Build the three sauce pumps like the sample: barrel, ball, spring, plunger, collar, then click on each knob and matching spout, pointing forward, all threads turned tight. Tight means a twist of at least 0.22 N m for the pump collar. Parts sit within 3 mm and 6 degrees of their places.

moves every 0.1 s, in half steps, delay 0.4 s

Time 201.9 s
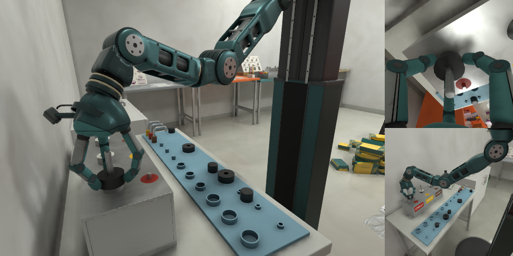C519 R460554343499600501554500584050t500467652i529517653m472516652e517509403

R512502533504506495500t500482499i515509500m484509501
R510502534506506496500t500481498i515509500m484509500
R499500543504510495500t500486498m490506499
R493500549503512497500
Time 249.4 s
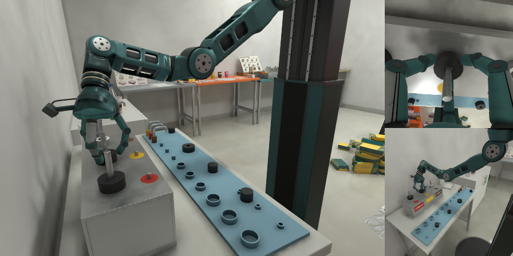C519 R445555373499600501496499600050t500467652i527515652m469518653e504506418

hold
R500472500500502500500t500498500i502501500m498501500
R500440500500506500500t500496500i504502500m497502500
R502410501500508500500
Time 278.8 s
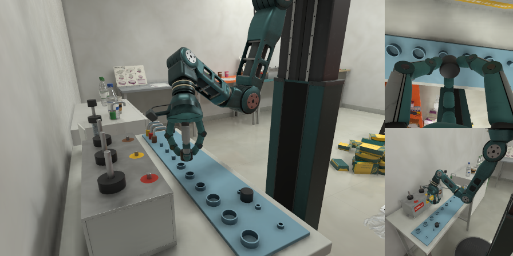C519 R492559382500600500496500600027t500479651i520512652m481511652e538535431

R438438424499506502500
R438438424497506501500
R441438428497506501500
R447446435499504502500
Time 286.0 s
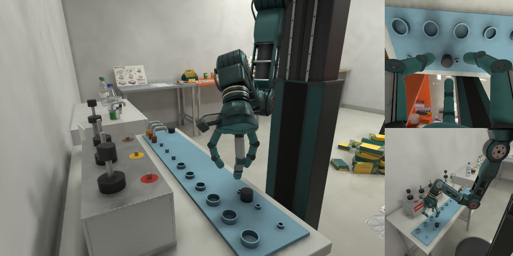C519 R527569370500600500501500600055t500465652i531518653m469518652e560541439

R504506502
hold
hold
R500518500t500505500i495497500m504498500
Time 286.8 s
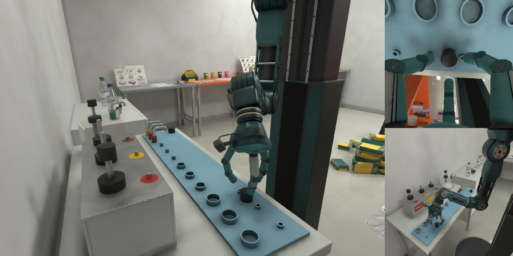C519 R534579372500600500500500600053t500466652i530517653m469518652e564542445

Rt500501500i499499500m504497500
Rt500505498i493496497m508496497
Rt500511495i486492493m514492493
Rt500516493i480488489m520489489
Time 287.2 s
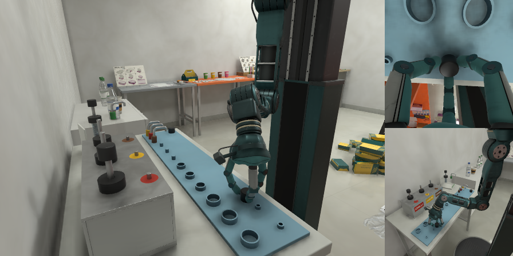C519 R534586372500600500500500600030t500477653i520512653m479512653e565542446

Rt500513494i483490491m517490491
Rt500510496i487492494m513492494
Rt500511495i485491493m515491492
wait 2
R483478499
R463454500
R435436499t500512495i484491492m516490492
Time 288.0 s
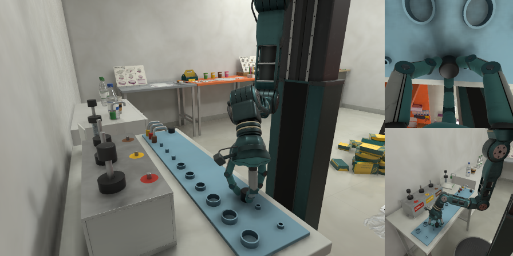C519 R534587372500600500500500600028t500479652i519511652m480511652e565542446

R415434501
R402434502
R400436502
R400438502
R400438502
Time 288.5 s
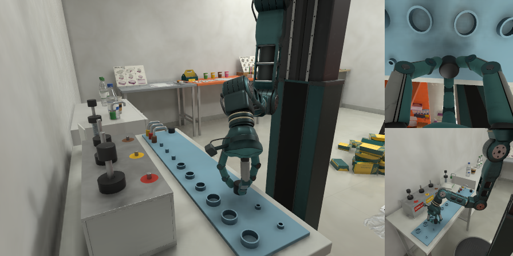C519 R525577372500600500500500600028t500479652i519511652m480511652e559541439

R400438502
R400438502500502500500
R400438502
R400438502
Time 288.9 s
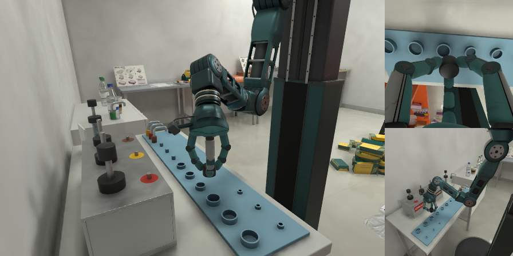C519 R504564373500600500500500600028t500479652i519511652m480511652e544537429

R400438502
R402438502
R402438502
R403440503
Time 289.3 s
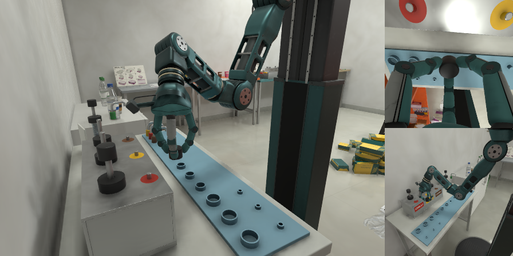C519 R483551373500600500501500600028t500479652i519511652m480511652e527527422

R415446501
R428454500t500513494i483490491m517490490
R445466501499502502500
R461474501
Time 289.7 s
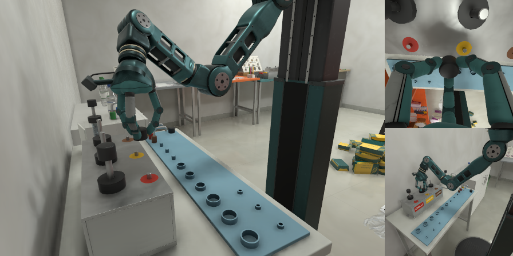C519 R463539373500600500500500600028t500479652i519511652m480511652e510513418

R480486500
hold
hold
hold
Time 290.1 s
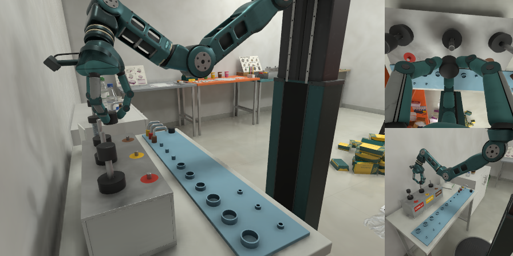C519 R449530374500600500501500600027t500479652i519511652m480511652e501502417

R500500500
R498502499t500516492i479488488m521487488
R494516493499500502500t500527485i466481476m534480476
R490530487500500504500t500534478i459476465m541476465
R493532491i459476464m541476464
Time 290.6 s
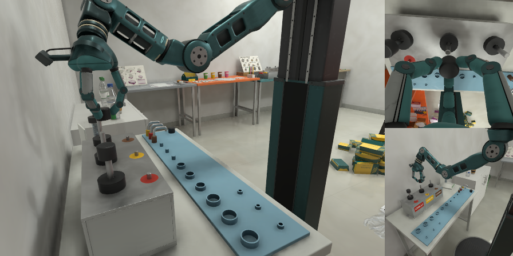C519 R447529374500600500501500600027t500479652i519511652m480511652e501501417

R497524497
R500516500
R500510500
R500508500
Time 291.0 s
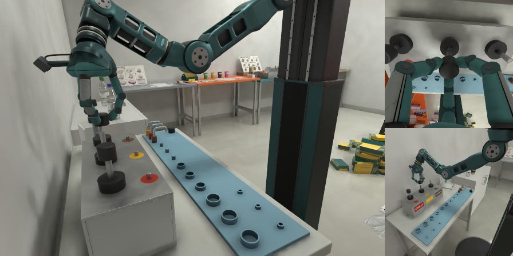C519 R446534372498600500501500600026t500480651i518510652m481511651e502502417

R500510500
R500512500
R500514500
R499522502
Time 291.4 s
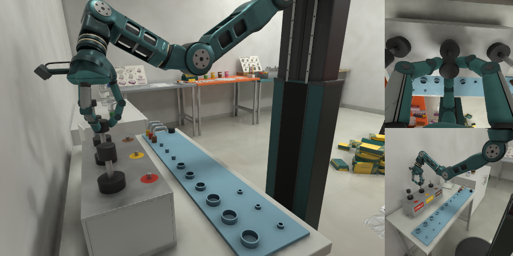C519 R446536372498600500501500600026t500480651i518510652m481511651e502503417

R497530503
R497534503
R499542502t500536475i457475459m544475459
R499548502m544475460
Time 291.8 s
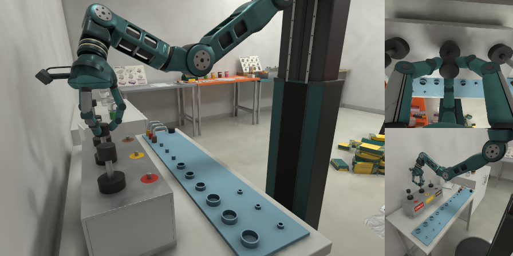C519 R446540372498600500501500600026t500480651i518510652m481511651e503504417

R499554502
Rm543475461
hold
R500538500
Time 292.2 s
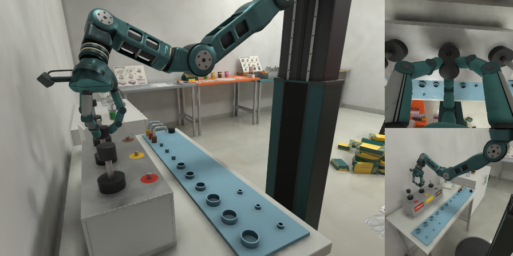C519 R445540372496600498501502600025t500480651i518510651m481511650e503504418

R502522501
R500512500
R499506502
R501504503
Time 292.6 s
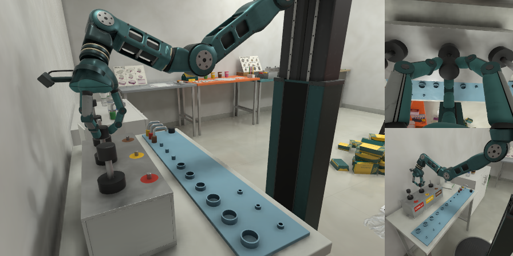C519 R445540372496600498501502600025t500480651i518510651m481511650e503504418

hold
hold
hold
R498500499500500500500
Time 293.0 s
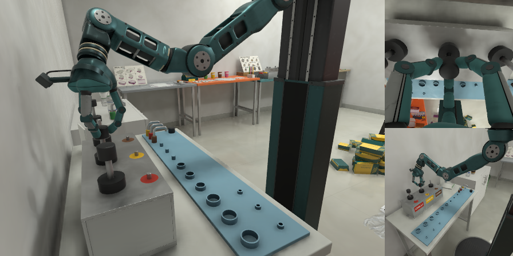C519 R445540372497600500501500600025t500480651i518510651m481511651e503504418

hold
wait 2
Rt500532480i461478467m539477468
Rt500514493i481489490m519489490
Rt500499500i499500500m500500501
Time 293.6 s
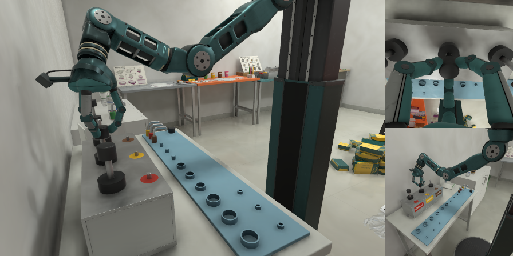C519 R445540372497600500501501600025t500480651i518510651m481511651e503504418

R500502500t500499500i501500500
Rt500499500i501500500m499500500
Rt500499499i501500499m499501499
Rt500496499i503502499m497502499
Rt500491501i508505500m493504500
Ri508505501m493504501
Ri505503501m496502501
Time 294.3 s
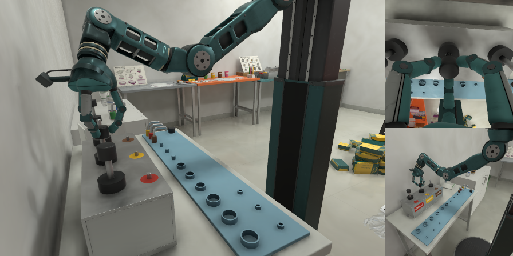C519 R445540372497600500501500600031t500477651i520512652m478513652e503504418

hold
hold
R501472503500506500500t500496500i503502500m497501500
R503446508500512500500
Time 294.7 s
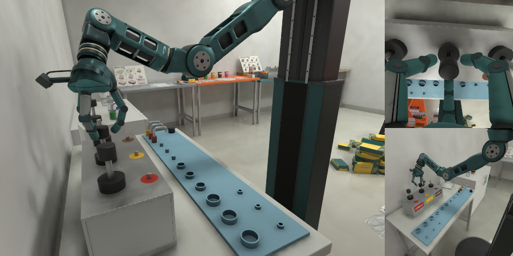C519 R445540372497600500501500600048t500468652i528516652m472516652e503504418

R505434524500520500500
R509444545501526498500
R512470570501530498500
R517500589500530500500
R518522603500532500500
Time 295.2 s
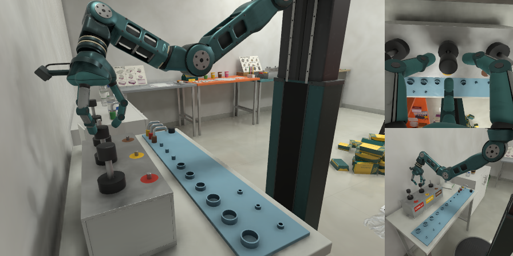C519 R445533373497600500507501600054t500465652i530518652m470518652e502503418

R519530605501534498500
R519532605501536498500
R520532604501536498500
R521534606501536498500
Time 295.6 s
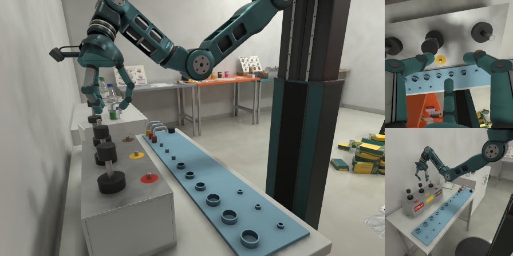C519 R448529389497600500527501596055t500464652i531518652m469518652e505512426

R519534605501534498500
R518534607500534500500
R519532605500534500500
R519532605501534498500
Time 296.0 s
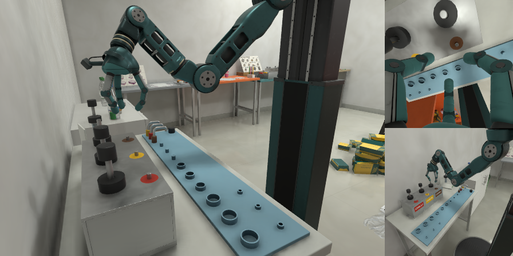C519 R452535410498600500551501586055t500464652i531518652m469518652e512522438

R519532605501534498500
R519534605501536498500
R519532605502536501500
R519532605502536501500
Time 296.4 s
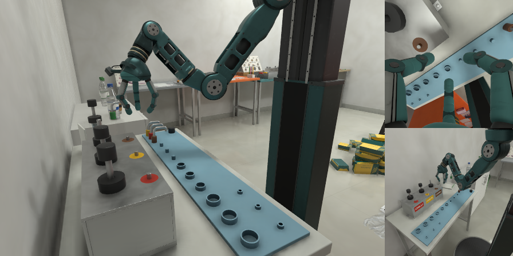C519 R456542432498600500570501571055t500464652i531518652m469518652e520528448

R519532605500534500500
R519532605501534498500
R519532605503534499500
R520534604503534499500
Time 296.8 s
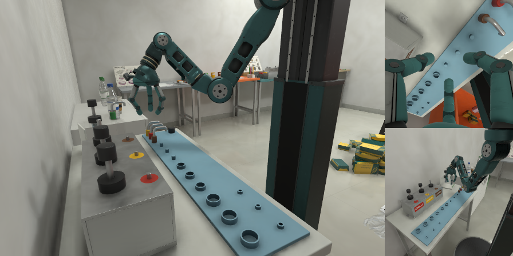C519 R460549454499600500586501551055t500464652i531518652m469518652e528532456

R520534604500534500500
R519532605500536500500
R519532605500536500500
R519538601502534501500
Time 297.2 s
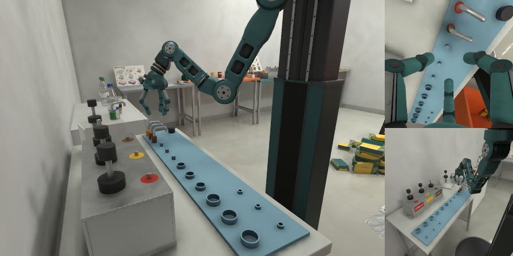C519 R464556476500600500596500528055t500464652i531518652m469518652e533534462

R516548591502532501500
R512556570503530499500
R508560544503526499500
R504554521502520501500
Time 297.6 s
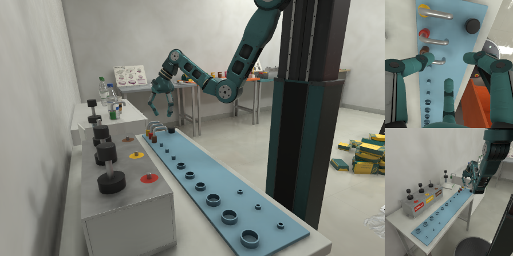C519 R468562498500600499600500503055t500464652i531518652m469518652e536534468

R503544508500514500500
R501524503
hold
R498500499502500501500
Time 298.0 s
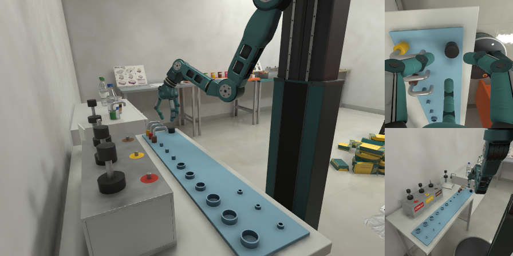C519 R470574511500600500599500483055t500464652i531518652m469518652e539535470

hold
hold
R503518499t500502500i498499500m502499500
R504536500500502500500t500507500i493496500m507496500
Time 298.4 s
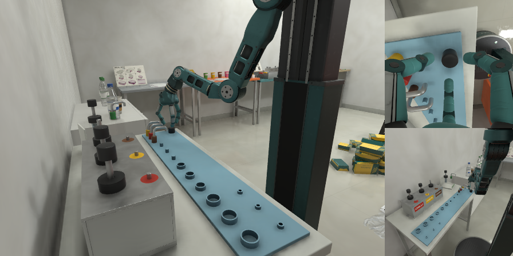C519 R470578511501600500598499479055t500464652i531518652m469518652e539535469

R504542500t500511500i490494500m510494500
R503534499t500511500i490494500m510494500
R501522498t500503501i499499500m501499500
Rt500504499i494496498m506496498
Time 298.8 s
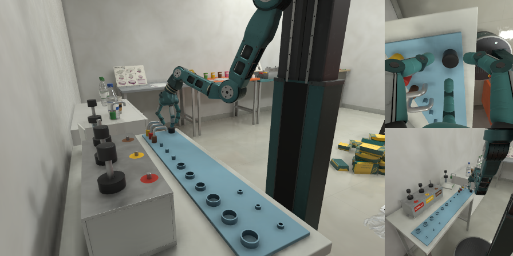C519 R471581511501600500598500479053t500465652i530517652m470517652e540535468

Rt500509496i487493494m513493494
Rt500511496i485492494m514492494
hold
hold
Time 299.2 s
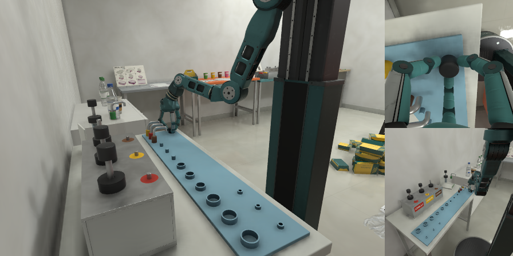C519 R471587511500600500598500478033t500475653i522513652m478513652e541536468

Rt500510496i487492494m513492494
hold
Ri486492493
Rt500511495m514492493
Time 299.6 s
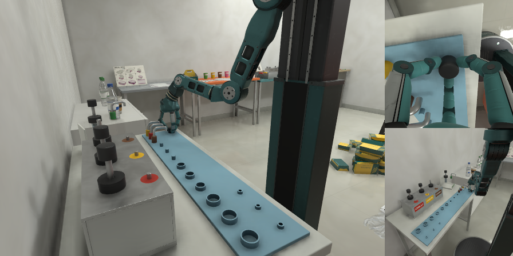C519 R471587511500600500598500478028t500477652i519511652m481511651e541536468

R500494500500498500500i485491493
R500470500500494500500m515491493
R499440497499490502500i485491492
R495414487500484500500t500512495i484491492m515491492
R491404470500478500500t500513494i483490491m516490491
R481414442500476500500i483489491m517490491
R474432418500476500500
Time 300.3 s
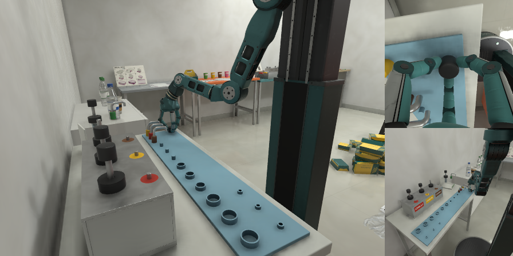C519 R471583511500600500598500481028t500477652i519511652m481511652e540535468

R467450402501476498500
R465460397499476497500
R463466396498476499500
R465466397498478499500
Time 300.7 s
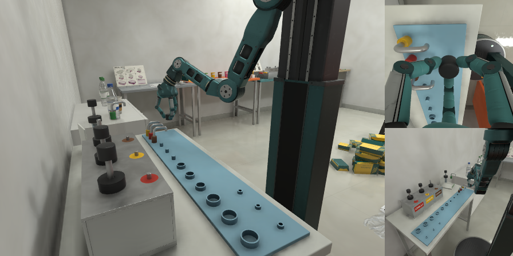C519 R468565503499600501600501495028t500478652i519511652m481511651e536534468

R465466397500478500500
R465464397500476500500
R466464395500476500500
R466466395498476499500
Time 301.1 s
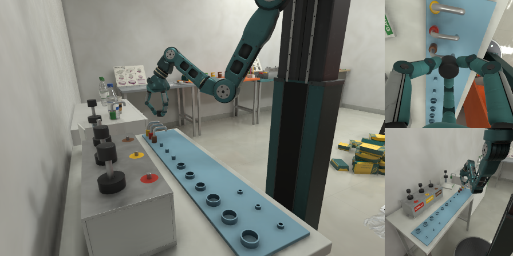C519 R461557482500600501599500513028t500478652i519511652m481511651e531533462

R465466397498476499500
R464466398498476499500
R465464397500478500500
R465464397499478502500
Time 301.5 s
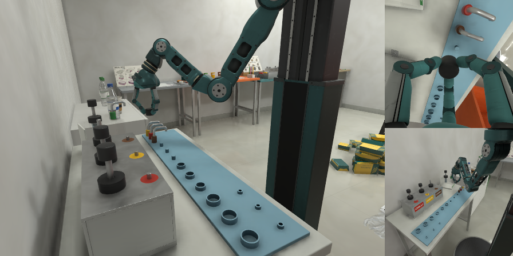C519 R454550460500600502596500529028t500478652i519511652m481511651e523530455

R465464397499476502500
R466464395500476500500
R467464397500476500500
R467466402498478499500
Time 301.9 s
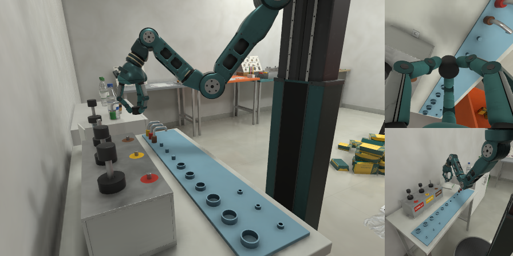C519 R447543439500600502590499544028t500478652i519511652m481511651e514524446

R470470412497480501500
R475474425499484502500i483489490m517489491
R481480442499486502500
R486486460500490500500
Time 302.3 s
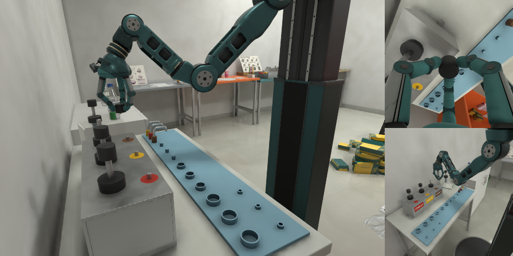C519 R440535417500600502581499559028t500478652i519511652m481511651e505515436

R493492480
hold
hold
Ri483489491m517489491
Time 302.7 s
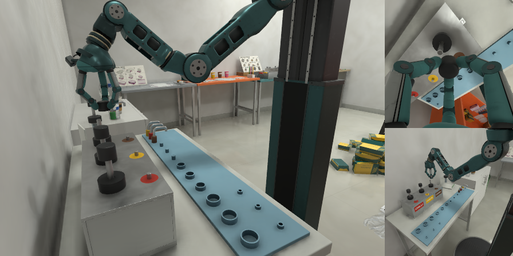C519 R435531403500600502574499568028t500478652i519511651m481511651e501508429

R497502501t500517492i478486487m521486487
R488516502t500529483i465479472m535479473
R481528503t500536476i458475461m542475461
R486530503499500502500i458475460m542475461
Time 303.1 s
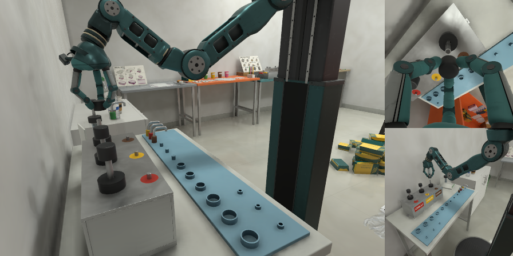C519 R434530401500600502573499569028t500478652i519511651m481511651e501507429

R495524502t500536476i458475461m542475461
R500516500i458475461m541475461
R501510498i458475461m541475461
R501510498
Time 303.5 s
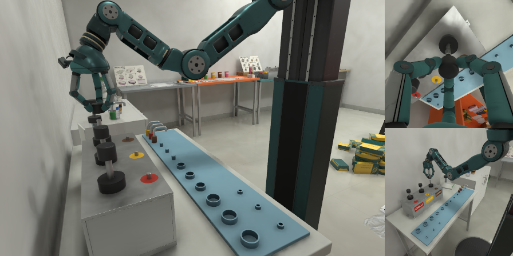C519 R432534402500600502573499568026t500478651i518511651m482510651e501507429

R500512500
R500512500
R500514500
R501520503
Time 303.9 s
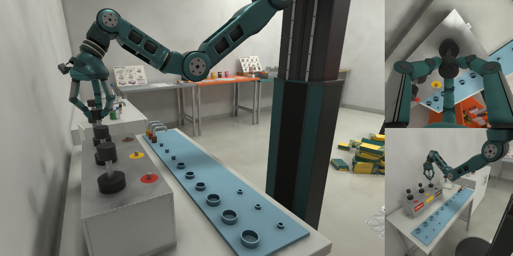C519 R432537402499600501573500568026t500478651i518511651m482510651e502509430

R501528503
R501532503
R501544503
R501550503
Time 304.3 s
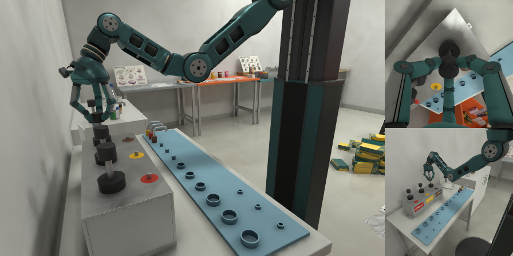C519 R432540402499600501573500568026t500478651i518511651m482510651e503510430

R501556503
hold
R502552501
R502538501
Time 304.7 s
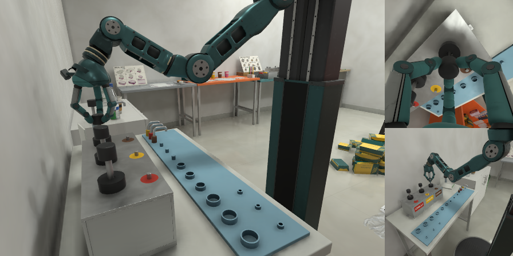C519 R431541402497600500573502568026t500478651i518511650m482510650e503511430

R502524501
R499514502
R501506503
R502504501
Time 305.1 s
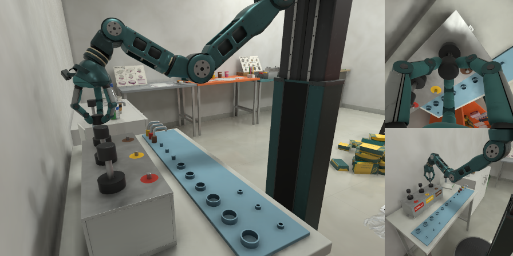C519 R431541402496600500573503568026t500478651i518511650m482510649e503511430

hold
hold
hold
Rt500520490i475486485m525486485
